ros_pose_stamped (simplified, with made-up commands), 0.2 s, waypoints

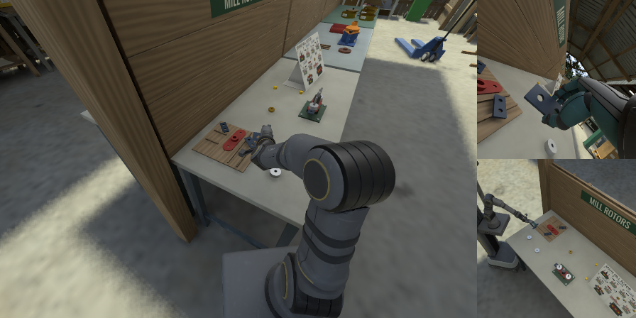R 565 -11 165, 55 -19 -81, 77 -27 58, 29, tips 13 18 105, 19 59 105, 4 60 105. Base. Head -6 49. Camera 17 153 669, 66 -7 -75, -10 -100 0
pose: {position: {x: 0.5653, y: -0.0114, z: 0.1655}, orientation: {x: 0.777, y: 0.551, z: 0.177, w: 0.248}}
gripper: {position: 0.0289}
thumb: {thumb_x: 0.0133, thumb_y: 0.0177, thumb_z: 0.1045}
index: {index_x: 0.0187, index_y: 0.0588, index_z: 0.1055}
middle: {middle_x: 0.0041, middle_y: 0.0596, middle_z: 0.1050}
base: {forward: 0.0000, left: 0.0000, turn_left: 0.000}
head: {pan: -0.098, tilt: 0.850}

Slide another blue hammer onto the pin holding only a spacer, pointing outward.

pose: {position: {x: 0.5657, y: -0.0119, z: 0.1655}, orientation: {x: 0.777, y: 0.551, z: 0.177, w: 0.247}}
gripper: {position: 0.0139}
thumb: {thumb_x: 0.0173, thumb_y: 0.0506, thumb_z: 0.0915}
index: {index_x: 0.0171, index_y: 0.0371, index_z: 0.0975}
middle: {middle_x: 0.0041, middle_y: 0.0486, middle_z: 0.1010}
base: {forward: -0.0040, left: -0.0586, turn_left: 0.078}
head: {pan: -0.101, tilt: 0.849}
